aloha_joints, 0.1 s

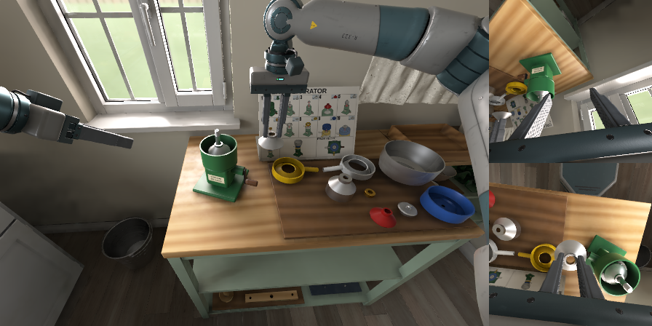R joints 111 31 -94 96 -71 95 -110, 600 -143 271, -1 0 -100, 8 100 0, 27. L joints 121 70 -102 132 84 -58 37, 568 254 306, 60 -37 -71, 52 85 0, 80. Torso joints 697. Base. Camera 139 -9 579, 74 -9 -67, -12 -99 0
[2.114, 1.214, -1.783, 2.310, 1.461, -1.010, 0.654, 0.62, 1.930, 0.549, -1.643, 1.681, -1.243, 1.652, -1.923, 0.21, 0.697, 0.000, 0.000, 0.000]

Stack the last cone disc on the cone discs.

[2.114, 1.216, -1.783, 2.310, 1.461, -1.009, 0.653, 0.62, 1.941, 0.373, -1.639, 1.474, -1.229, 1.666, -1.951, 0.13, 0.697, 0.000, 0.000, 0.000]
